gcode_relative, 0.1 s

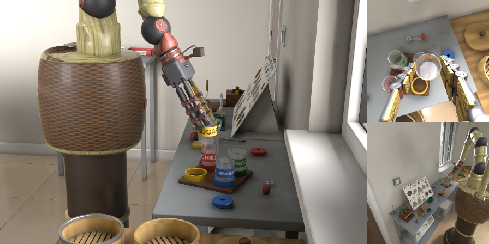R 438 -480 211, 51 -16 -85, -29 -96 1, 52. Camera 472 -1832 603, -7 96 -29, 100 7 1

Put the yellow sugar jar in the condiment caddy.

G91 G1 X-8.0 Y12.5 Z-12.7 A0.1 B0.0 C0.5 S42.8
